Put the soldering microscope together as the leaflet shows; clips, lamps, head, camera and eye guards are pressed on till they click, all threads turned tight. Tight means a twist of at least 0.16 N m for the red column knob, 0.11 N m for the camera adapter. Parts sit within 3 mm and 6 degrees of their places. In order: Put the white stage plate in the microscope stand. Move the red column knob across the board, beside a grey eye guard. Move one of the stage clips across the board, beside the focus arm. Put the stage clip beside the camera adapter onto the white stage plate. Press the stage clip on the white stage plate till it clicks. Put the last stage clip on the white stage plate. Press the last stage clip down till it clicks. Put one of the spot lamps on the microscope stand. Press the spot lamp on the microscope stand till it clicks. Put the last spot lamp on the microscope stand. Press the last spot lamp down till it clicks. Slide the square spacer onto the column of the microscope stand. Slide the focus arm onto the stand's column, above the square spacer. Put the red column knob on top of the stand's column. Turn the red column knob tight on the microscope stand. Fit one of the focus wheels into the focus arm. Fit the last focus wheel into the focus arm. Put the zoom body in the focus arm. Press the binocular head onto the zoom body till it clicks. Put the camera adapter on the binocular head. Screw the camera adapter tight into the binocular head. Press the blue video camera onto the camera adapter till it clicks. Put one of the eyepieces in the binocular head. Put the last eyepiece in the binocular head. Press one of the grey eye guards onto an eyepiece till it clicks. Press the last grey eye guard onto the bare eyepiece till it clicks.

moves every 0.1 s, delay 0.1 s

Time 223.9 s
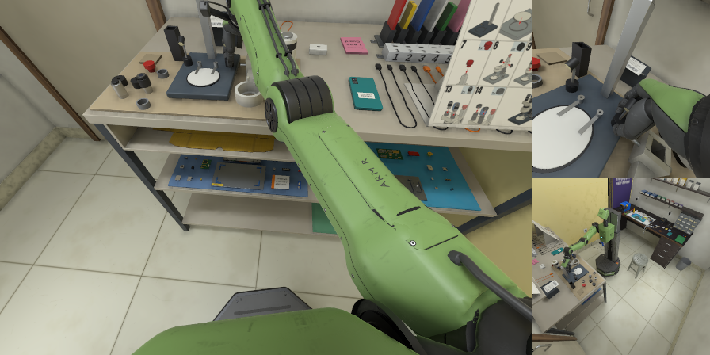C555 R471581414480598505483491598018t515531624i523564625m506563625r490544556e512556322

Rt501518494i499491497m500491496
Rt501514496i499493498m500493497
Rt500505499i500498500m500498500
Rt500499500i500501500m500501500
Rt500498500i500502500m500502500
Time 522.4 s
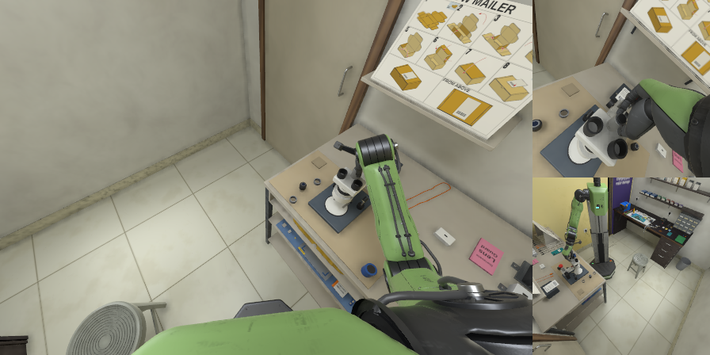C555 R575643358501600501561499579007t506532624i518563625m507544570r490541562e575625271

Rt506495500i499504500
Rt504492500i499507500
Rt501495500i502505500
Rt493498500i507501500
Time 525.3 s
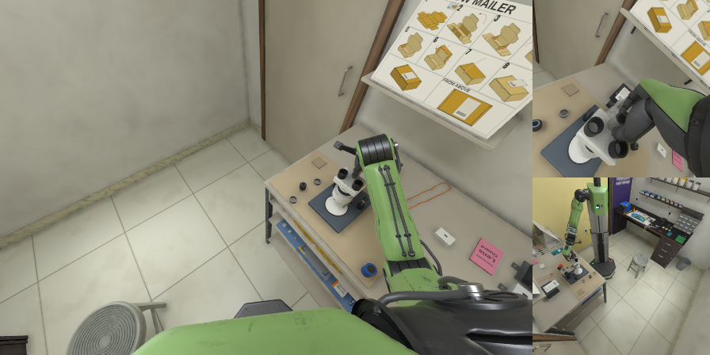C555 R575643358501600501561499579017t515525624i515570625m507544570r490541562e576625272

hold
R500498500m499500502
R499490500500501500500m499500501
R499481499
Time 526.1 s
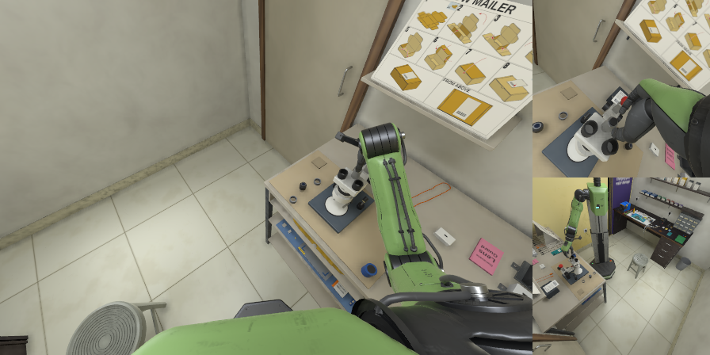C555 R574632355503600501560497580018t515524624i515570625m506543574r490541566e576623275

R481514471499484496500
R480521473499484497500
R479530477498485499500
R478537481498486501500
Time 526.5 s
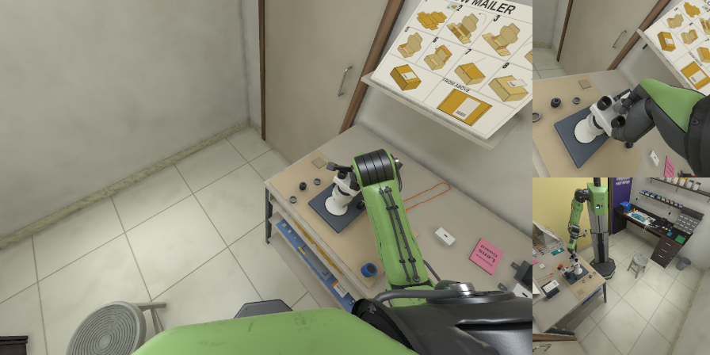C555 R566639343509600501540496591018t515524624i515570625m506544574r490541566e576628262

R478540483499487502500
R478541483499489503500
R478540481499490503500
R479538480500491503500
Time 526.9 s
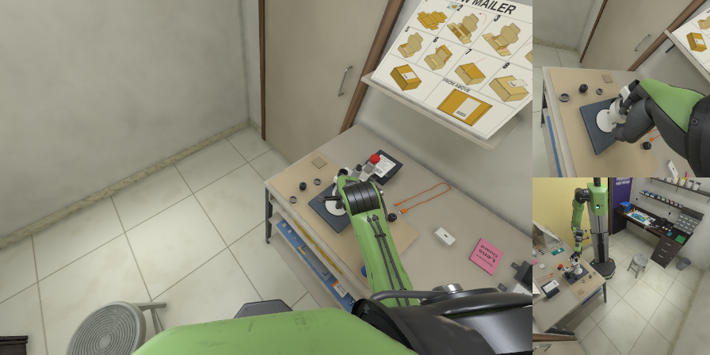C555 R557656335507600500523499597018t515524624i515570625m506544574r490541566e570632246

R482533480500492503500
R484528481500494503500
R487522484500495502500
R491515488500497502500
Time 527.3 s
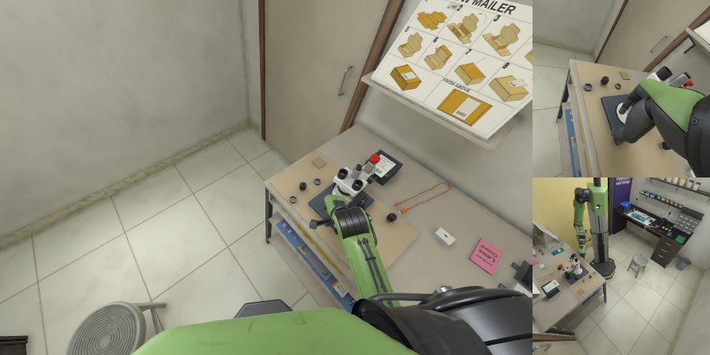C555 R550670327503600500512499599018t515524624i515570625m506544574r490541566e565634233

R495508494
hold
R499500500500499500500
hold
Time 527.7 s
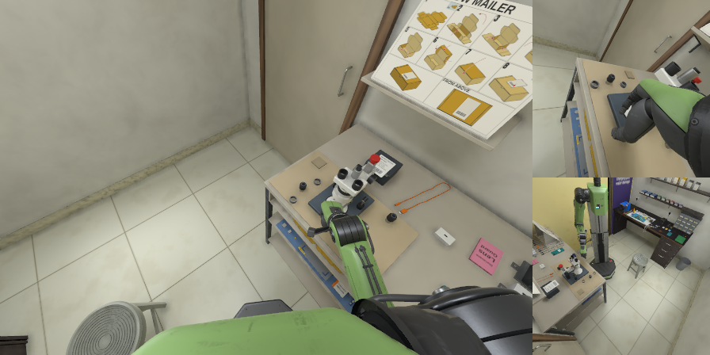C555 R548673324501600501510499599018t515524624i515570625m506544574r490541566e563634229

R500500500500500500500
B500500498
B500500490
B500500475
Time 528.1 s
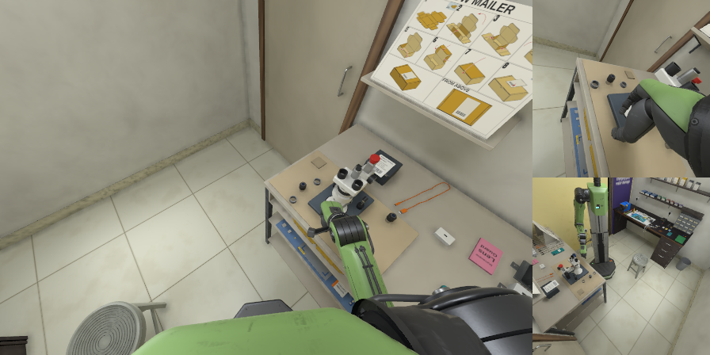C555 R548673324502600501510499599018t515524624i515570625m506544574r490541566e563634229

B500500459
R501500499 B500500446
B500500437
R501499499 B500500431
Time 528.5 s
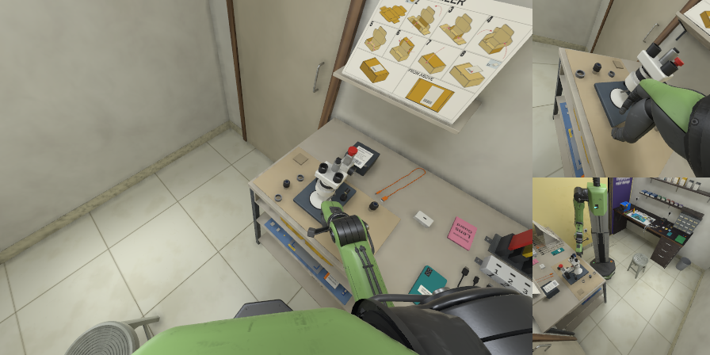C555 R548673324502600501510499599018t515524624i515570625m506544574r490541566e562634230

B500500428
B500500430
B500500436
B500500445
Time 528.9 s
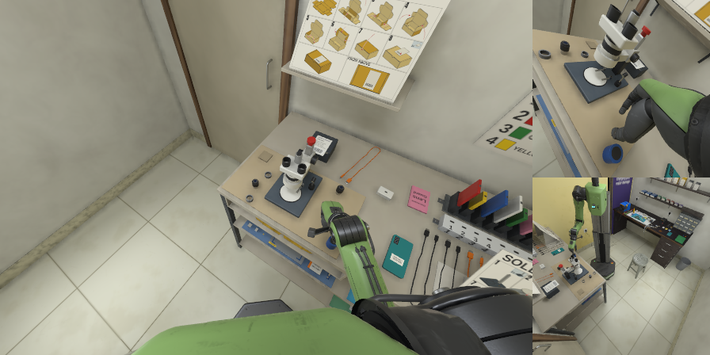C555 R548673324502600501510499599018t515524624i515570625m506544574r490541566e563634230

B500500457
B500500471
R499500501 B500500486
hold
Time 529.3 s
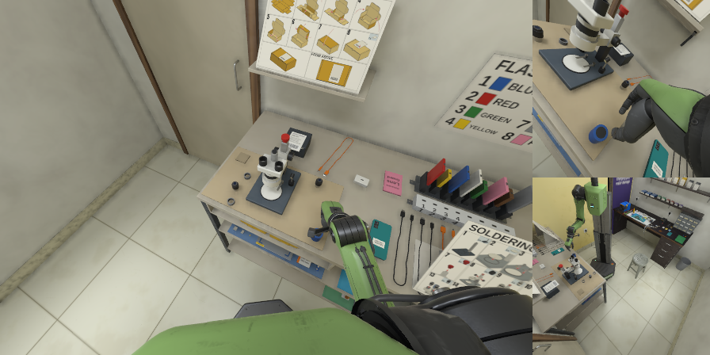C555 R548673324502600501510499599018t515524624i515570625m506544574r490541566e563634229

R499500501
hold
hold
hold
Ri500500501
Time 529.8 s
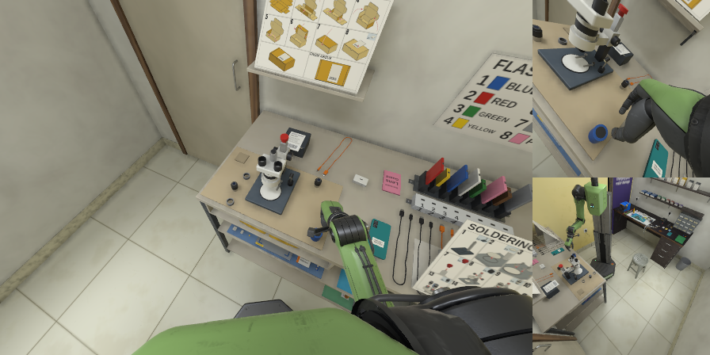C555 R548673324502600501510499599018t515524624i515570625m506544574r490541566e563634229

Rt500494502i501508502m500500506
Rt500483502i502519502m499510530
Rt500471500i505528500m499537547
Rt501474498m500559542
Rt501483498i506515497m501553522
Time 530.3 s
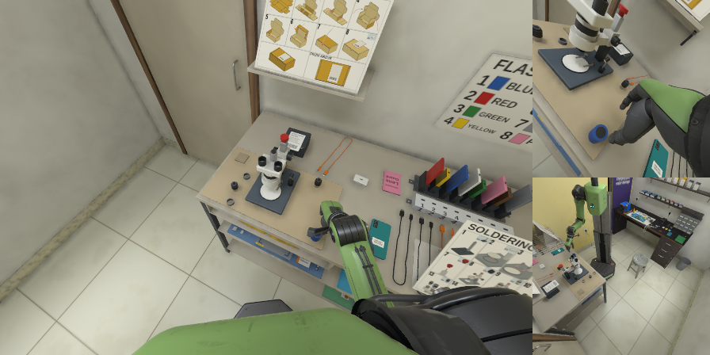C555 R548673324502600501510499599047t515509626i517589628m505552604r490541566e563634229

Rt500489498i504508498m501526506
Ri503507498m501511500
Rm500504499
hold
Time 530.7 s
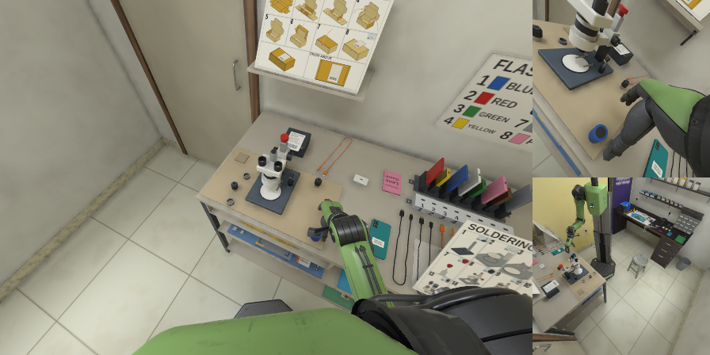C555 R548673324502600501510499599096t515489623i523604625m506604626r490541566e563634229

hold
R500506500t500511501i500493501m500494500
R499513500t500517501i500488501m500488500
R499520499500499501500i500488501m500488500
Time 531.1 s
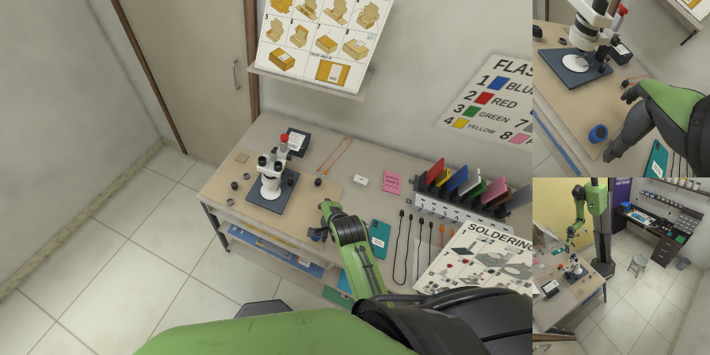C555 R548675324502600500510499600094t515493624i523601625m506603625r490541566e562634228

R499524498t500512500i500489500m500488500
R499525498t500507500i500489500m500488500
R499523499500499501500t500508500i500489500m500488500
R499519499i500501500m500499500
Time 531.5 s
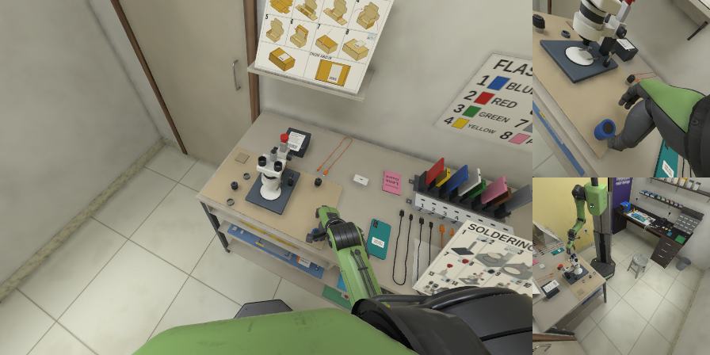C555 R547684324500600500509500600066t515508624i523588626m506589625r490541566e561634227

R500514499t500510500i500501500m500499500r500500498
R500507499t500500501i500499500m500499500r500499500
Rt500503500i500494499m500495499r500500499
Rt500497500i500498500m500497500r500500501
